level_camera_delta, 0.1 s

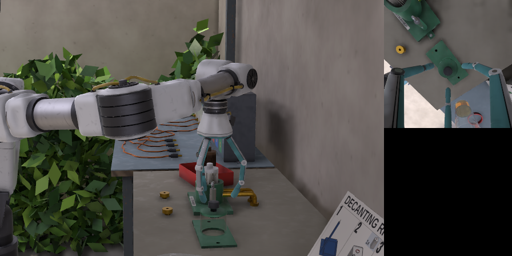R 56 420 1391, 0 100 1, 47 1 -88, 83, tips 0 -48 199, 41 24 199, -41 24 199. Camera 1377, 0 18 98, 100 0 0

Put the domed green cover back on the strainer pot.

R500515500499499500501t500500500i500500500m500500500
